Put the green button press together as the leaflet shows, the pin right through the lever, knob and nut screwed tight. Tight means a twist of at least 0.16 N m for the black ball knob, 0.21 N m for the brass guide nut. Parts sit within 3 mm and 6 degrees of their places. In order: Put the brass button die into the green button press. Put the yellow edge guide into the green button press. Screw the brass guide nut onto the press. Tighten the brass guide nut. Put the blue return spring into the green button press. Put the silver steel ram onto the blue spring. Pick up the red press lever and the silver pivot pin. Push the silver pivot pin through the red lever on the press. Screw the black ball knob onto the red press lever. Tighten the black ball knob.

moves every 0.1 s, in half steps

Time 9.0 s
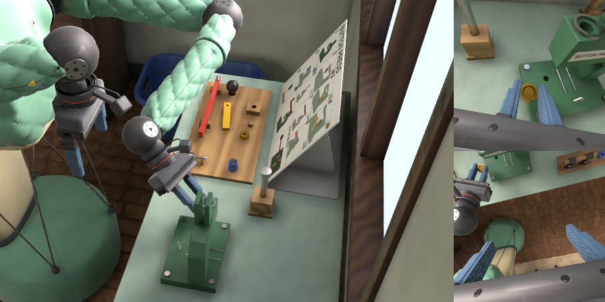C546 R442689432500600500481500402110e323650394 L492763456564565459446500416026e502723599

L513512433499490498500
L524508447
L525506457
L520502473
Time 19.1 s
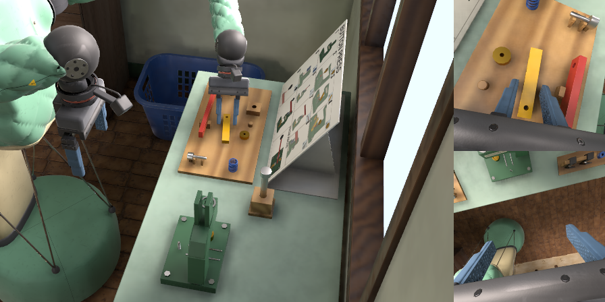C546 R442689432500600500481500402110e323651394 L508774541496582443400499505034e486724696

hold
hold
L499496502498500499466
hold
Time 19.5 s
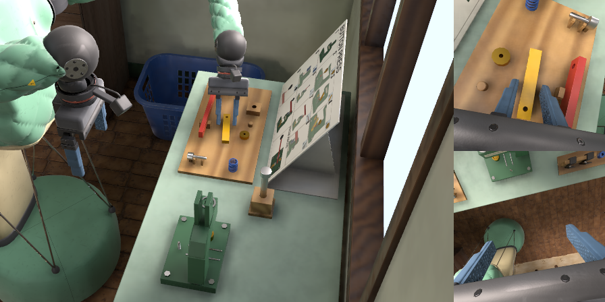C546 R442689432500600500481500402110e323651394 L508774541496582443400499505034e486724696

hold
hold
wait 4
L499490502
L498480501
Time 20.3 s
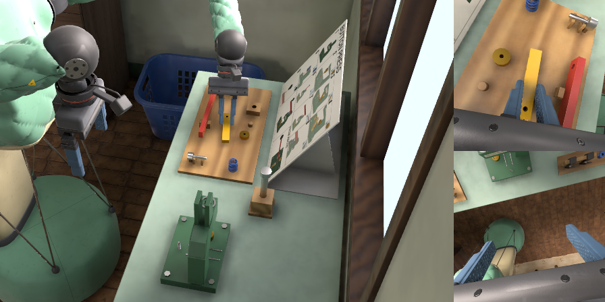C546 R442689432500600500481500402110e323651394 L508773541497582443400499505019e486724696

L497464497500498500500
L495450488502494501500
L491442468504484501500
L483444443506474502500
